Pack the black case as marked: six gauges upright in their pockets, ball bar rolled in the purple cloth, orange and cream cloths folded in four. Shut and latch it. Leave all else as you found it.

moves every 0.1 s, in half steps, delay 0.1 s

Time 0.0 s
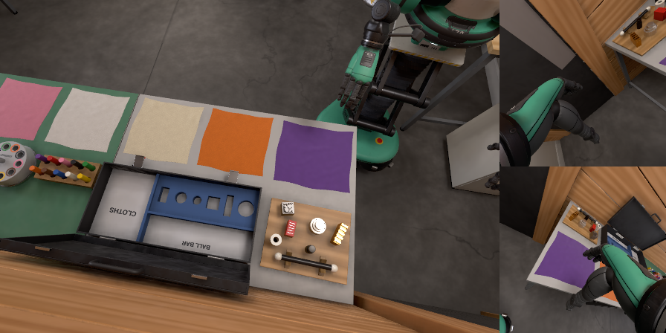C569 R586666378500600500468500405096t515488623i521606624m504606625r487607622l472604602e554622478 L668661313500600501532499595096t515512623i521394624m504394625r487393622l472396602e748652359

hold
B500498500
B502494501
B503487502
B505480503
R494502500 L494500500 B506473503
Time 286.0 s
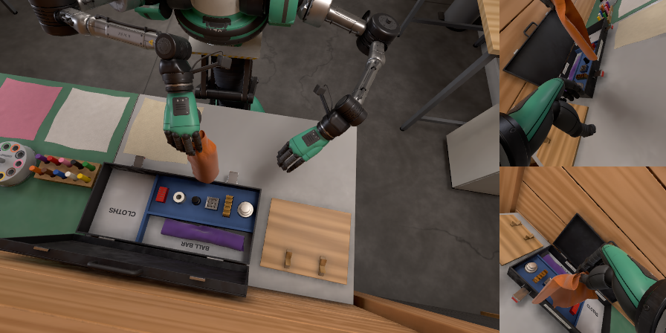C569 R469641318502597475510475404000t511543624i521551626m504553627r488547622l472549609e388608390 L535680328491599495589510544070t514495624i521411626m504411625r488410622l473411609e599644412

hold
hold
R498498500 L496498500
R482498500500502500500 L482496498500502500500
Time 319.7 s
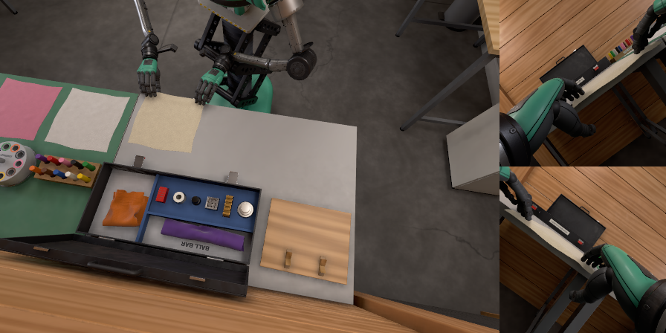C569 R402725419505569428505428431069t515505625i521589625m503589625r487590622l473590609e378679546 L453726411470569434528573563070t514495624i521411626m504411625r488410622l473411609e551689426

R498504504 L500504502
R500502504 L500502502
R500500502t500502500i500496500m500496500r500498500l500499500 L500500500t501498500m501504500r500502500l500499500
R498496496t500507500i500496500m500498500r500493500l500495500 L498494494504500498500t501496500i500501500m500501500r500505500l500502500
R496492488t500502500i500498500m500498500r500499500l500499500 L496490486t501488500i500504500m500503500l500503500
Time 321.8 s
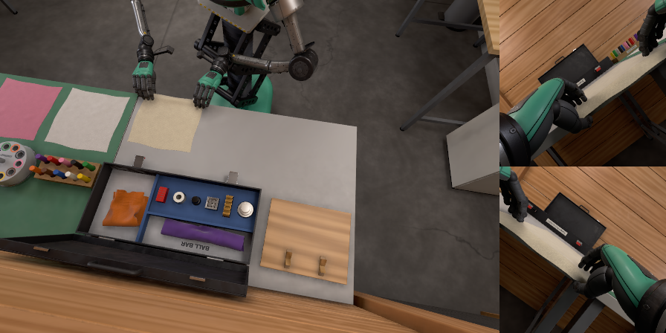C569 R401720412505570429505429430028t515526624i521569625m504571625r487568622l472570609e378680542 L452721403471570435529571564031t516477624i521432626m504431625r488431622l473428609e552686422

R502496504t502524491i499487496m500493498 L500496504t499497500
R500496504t501517493i500490497m500494498r500497500l500497500 L500496504t499496500i500505500m500505500r500505500l500505500
R500496504t500506499i500495500m500497500r500496500l500496500 L502496504t500496500m500503500
R500496504t500500501i500497500m500499501 L502496504t500496500i500505500m500505500r500505500l500505500
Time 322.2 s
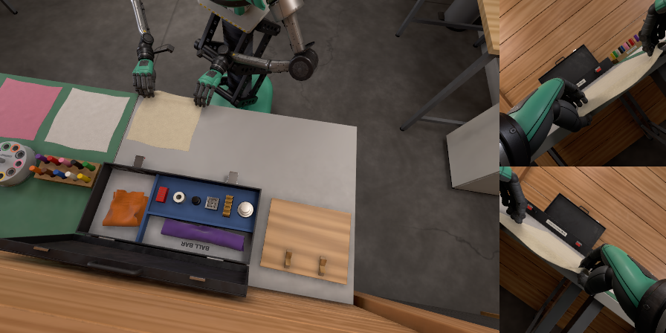C569 R401719413505570429505429430000t517546618i521559623m504563623r487564622l472566609e377679542 L452720404471570435529571564021t515473624i521437626m504437625r488437622l472434609e552687423

R502496504t499497502i500497500r500496500l500496500 L502494504t500496500i500506500m500505500r500505500l500506500
R502494504t500500501i500496499m500498500r500496500 L500494504t500496500i500506500m500505500r500505500l500506500
R502494504t500499501i500497500m500499500l500497500 L500494504t500496500i500506500m500506500r500505500l500506500
R500494504m500499500 L500496504t500496500i500507500m500506500r500505500l500506500
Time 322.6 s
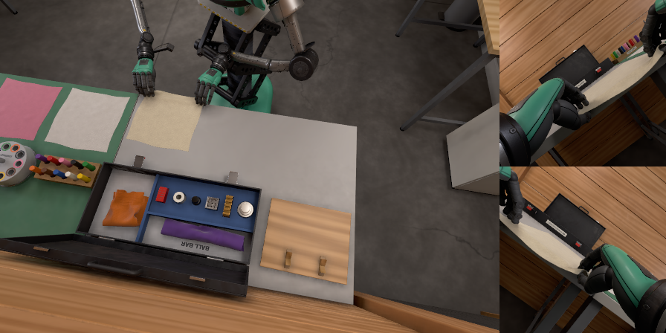C569 R401718414505570429505429430001t516544621i521558624m504562624r487559622l472562609e377678543 L452720405471570435529571564010t515468624i521444626m504443626r488443622l472441609e552687423

R500496504t500501500i500497500m500499500r500498499l500498500 L500496504t500496500i500507499m500506500r500505500l500506500
R500496504m500498500 L500496504t500495500i500508498m500506500r500505500l500506500
Rt500502499i500497499l500498500 L502498504t500495500m500506500r500505500l501505500
Rt500503499r500499500 Lt500493499i500502499r500505500
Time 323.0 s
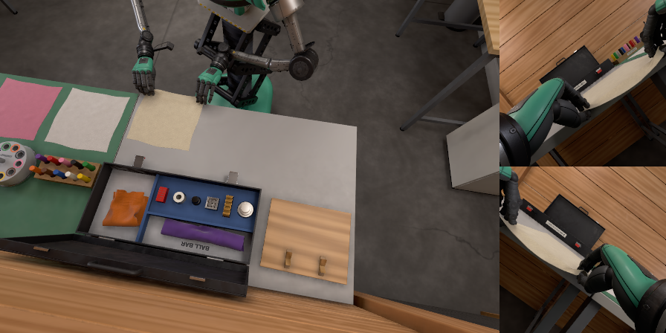C569 R401718414505570429505429430001t516543621i521557624m504560624r487557621l472559609e377678544 L452718406471570435529571564000t515465625i521451625m504450626r488449622l472449610e553687423

Rm500499500 Lt500493500m500504499
hold
Lt501486495i499508497m501506497
Ri500497499 Lt503475489i498513494m501509495
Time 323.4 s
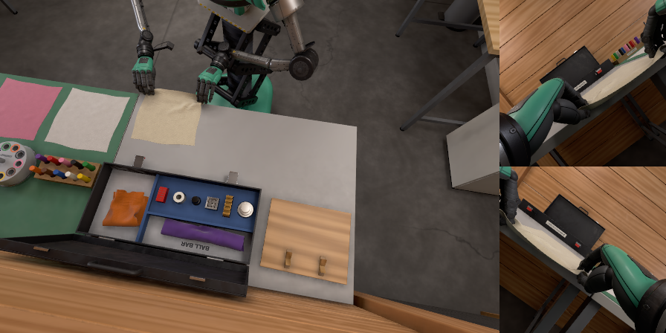C569 R401718415505570429505429430000t516543621i521557624m504559624r487556621l472558609e377678544 L452718406471570435529571564000t514463626i521451625m503450627r488453622l473451610e553687423

Lt504468485i498517492m501511494
Rm500499500r500499500
Li495514493
Ri499496499 Li497517492
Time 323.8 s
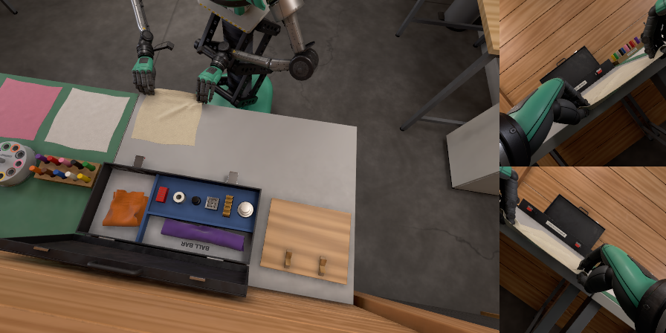C569 R401718415505570429505429430000t516543621i521557624m504559624r487556621l472558609e377678544 L452718406471570435529572564000t513459624i521451625m502453626r488453622l473451610e553687423

Rt500503499
Rl500499500
R498500498t500504499
Rm500499500
hold
Rt500504499r500499500
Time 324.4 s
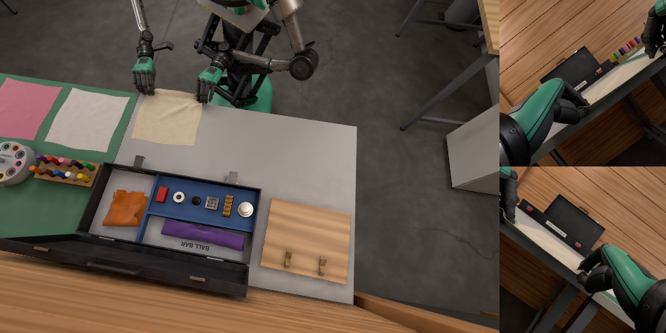C569 R401718414505570429505429430000t516544622i521557625m504559624r487555621l472557609e377678543 L452718406471570435529572564000t514459624i523452625m502453626r488453622l473451610e553687423

Ri500495499l501499500
Rm500498500
Rt500505498
Ri500495498r500499500l500499500
Rt500506498i500494498m500498499
hold
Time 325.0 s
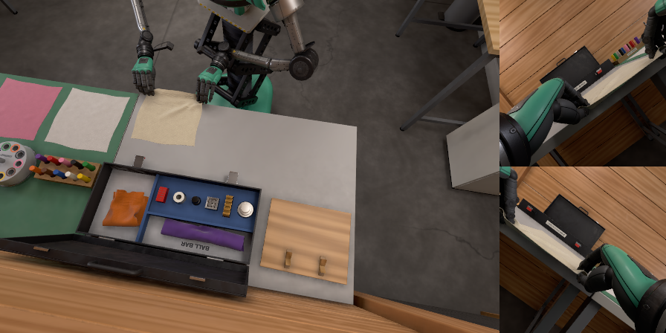C569 R401718414505570429505429430000t516543622i521556625m504558625r487554621l473556609e377678543 L452718406471570435529572564000t514459624i523452625m502453626r488453622l473451610e553687423

hold
hold
Rr500499500
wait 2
R502486498502500500500 L498494494504500498500
R502474496506500500500 L496482490506500498500
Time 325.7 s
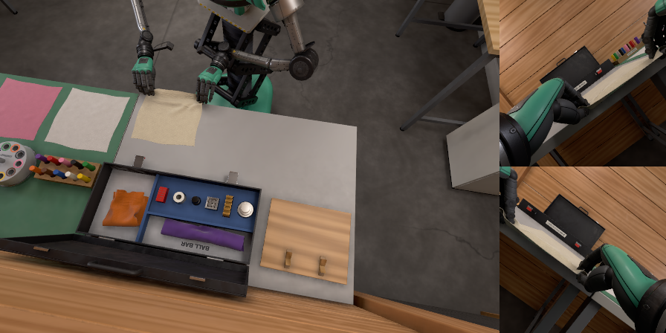C569 R401717414506570429505429430000t516543622i521556625m504558625r487553621l473555609e376677543 L452718406471571435529571564000t514459624i523452625m502453626r488453622l473451610e553686423

R502466492508500502500 L496470488508500496500
R500466490510498502500 L496464490510500496500e498486482
R500462488512498502500 L496462490510500496500
R498460486514500500500 L496460486512500496500
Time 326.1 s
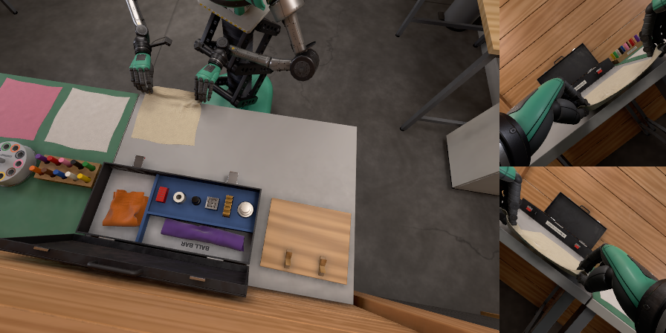C569 R402710412505575434506433426000t516543622i521556625m504558624r487553621l473555609e369668539 L451712404473575440531566569000t514459624i523452625m502453626r488453622l473451610e553684420

R496462484514500500500l500499500 L496462482512500494500
R498462482514500500500 L496460480512500494500
R498464480514500502500 L496464480512500494500
R498466480514500502500 L496466482512500494500
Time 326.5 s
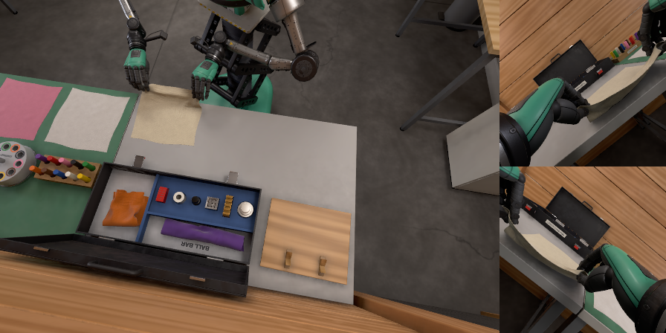C569 R401703409504581441507441420000t516543622i521556625m504558624r487553621l472555609e364656531 L451704400476581447534558574000t514459624i523451625m502453626r488453622l473451610e552681416

R496472482512500500500 L496472482510500496500
R496476484510500500500 L496476484508500496500i496517492
R498486490506500500500 L498486490
hold
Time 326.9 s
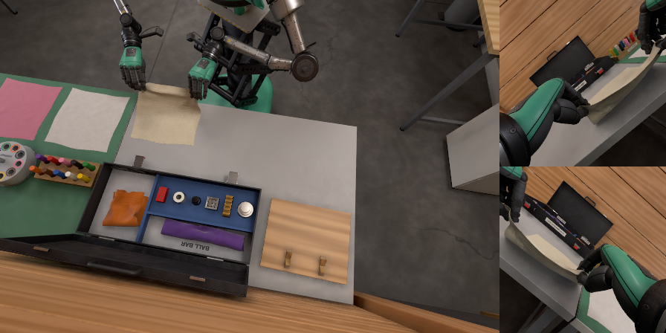C569 R401698406504584447507446416000t516543622i521556625m504558624r487553621l472555609e361648526 L450700397478585452535553577000t514459624i522451625m502453626r488453622l473451610e551680414

L500498500
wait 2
R498488488506502500500 L498486490504498498500
R495476476510502500500 L494474478508498498500
R493464466512500502500t500507497m500498499 L493466470510500496500
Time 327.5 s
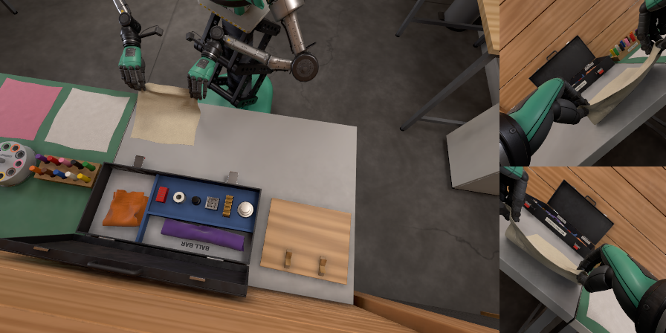C569 R400697405504586449506449415000t516543622i521556625m504557624r487553621l473555609e361644523 L450698396479586453535552578000t514459624i522451625m502453626r488453622l473451610e550680413

R493468466512500502500t500506498 L495468466512500496500
R495464466512500502500e505434452 L495466466512500496500e489482476
R495464466512500500500m500499500e509430452 L493464466510500496500e485482476
R493462466512500500500t500507498i499493498m500498500 L491462466510500494500e481484478
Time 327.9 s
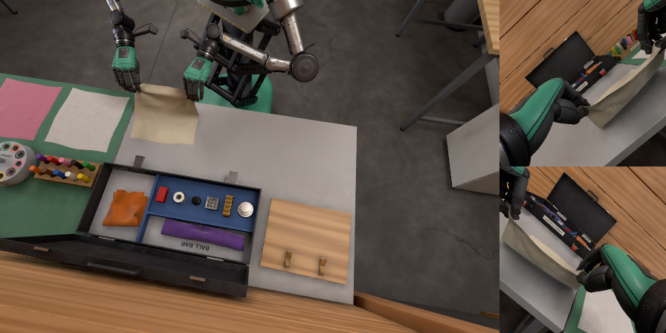C569 R399691398503590456507456411000t516544622i521556625m504557624r487553621l473555609e362632514 L448692390481590460536544582000t514458624i522451625m502453626r488453622l473451610e548676409

R495462466512500502500t500506498i499494498m500499500 L491460466512500494500
R495460468512500502500i499493498m500498500 L493460468512500494500
R495460470512500502500m500498499r500499500l500499500 L493460470510500496500
R493458472512502500500t500507498 L493460470508500496500
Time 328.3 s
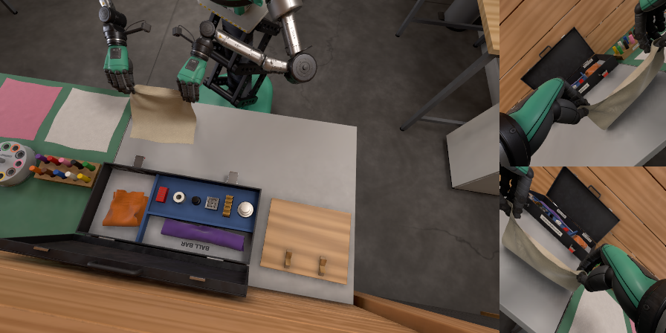C569 R398684392503593464507463407000t516544622i521556625m504556625r487553621l472554609e366617505 L447684384485593467538536585000t514458624i522451625m502453626r488453622l473451610e544674405

R493458474510504500500 L493458470508502496500
R493454476510508502500 L493456466508506496500
R494454480510510502500i500492497m500498499r500499500e526458483 L491454462508510496500
R496452482510514500500t500507497l500499500e516480486 L489454460508514496500
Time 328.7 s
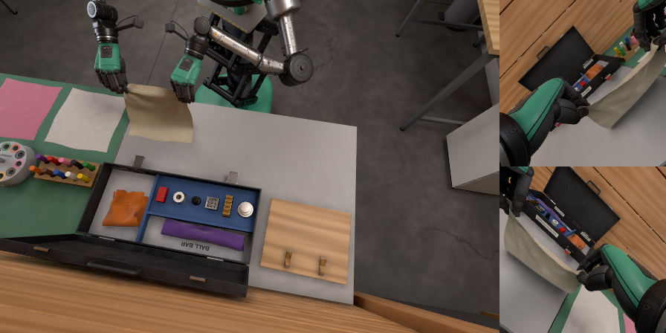C569 R396675387501596470504470405000t516544623i521557626m504556625r487552621l472554609e373604499 L445676377487595473542530586000t514458624i522451625m502453626r488453622l473451610e540671401

R496456488508516500500e506494494 L489454460508516496500
R496454492508518500500 L487454460508520496500
R498456496508520500500 L487456460506522496500
R502458500506524500500 L487460462504524496500
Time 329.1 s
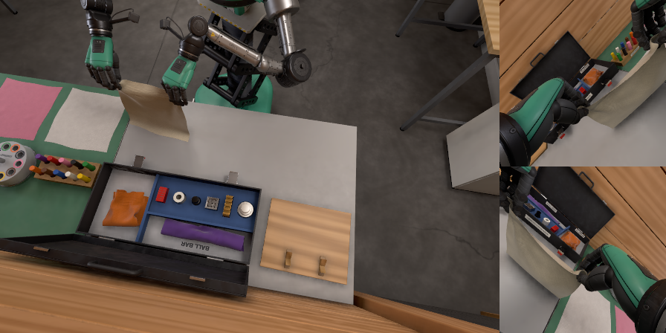C569 R396666385499597476494476403000t516544623i521556626m504556624r487551621l472553609e375601498 L442667369487597481553523582000t513458624i522451625m502453626r488453622l473451610e537667398

R504462506506526500500 L485462466504526496500
R504466512506526500500 L483466474504526496500
R504470518506526498500 L483470478504528498500
R507474524504528498500 L480472480502530498500
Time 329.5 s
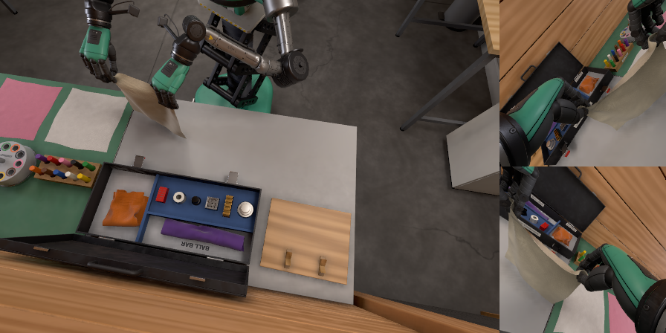C569 R396659386495598481477481405000t516544623i521556626m504556624r487551621l472553609e378596498 L439660363487598486567519572000t513457624i522451625m502453626r488453622l473451610e533663395

R511474530504530498500e520466508 L476472479502532498500
R515476532504532500500 L470474481502532496500
R515476532504534500500t501510496i499491497m500497499 L468478481502534496500
R517480532504534500500t500509497 L464482483502536498500
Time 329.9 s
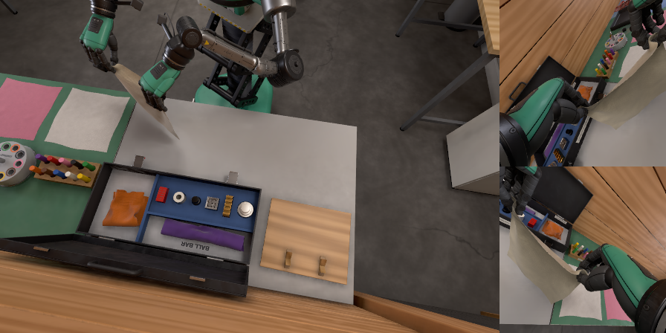C569 R398654393493599485457483411000t516544623i521556626m504555624r487551621l472553609e382590499 L434655359487599491582516555000t513457623i522451625m502453626r488453622l473451610e526660393

R519484532502534498500t501512495i499490496 L462484485500536498500
R521488530502534498500t501510497i499491497e530474495 L462488489500534498500
R521492526502532500500t500508497i500492497m500499500e532476491 L464492493500532500500
R521496524502532500500t501509497i500491497e532480487 L464498497500532500500
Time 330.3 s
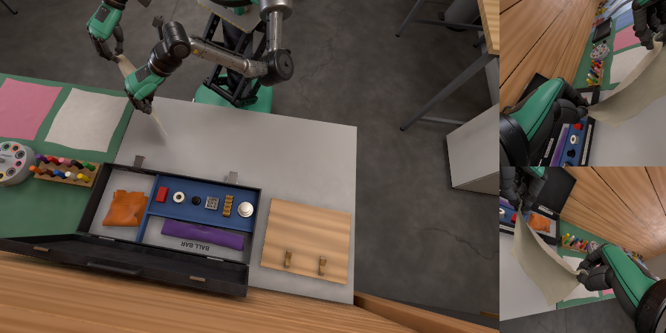C569 R402651399491599488437485424000t516544623i521557626m504555624r487551621l472553609e388585498 L426652357487599495593514534000t513457623i522451625m502453626r488453622l473451610e518657391

R521498522500530500500t501508497r500499500e528484485 L462498499500530500500
R520498520500530500500e528486485 L462498501500530500500
R518498518500528500500m501498499 L464498503500528500500
R518500518500528500500l500499500e516500480 L464502507500528500500
